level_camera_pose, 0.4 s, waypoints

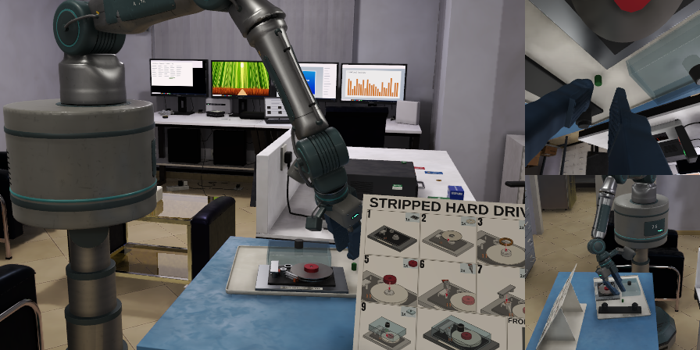R 174 390 1084, 26 86 44, -56 -24 80, 24. Base. Camera 450, 0 22 98, 100 -1 0
R544598521526586544444476580024 B500500500

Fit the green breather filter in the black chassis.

R550601523542578547456472586024
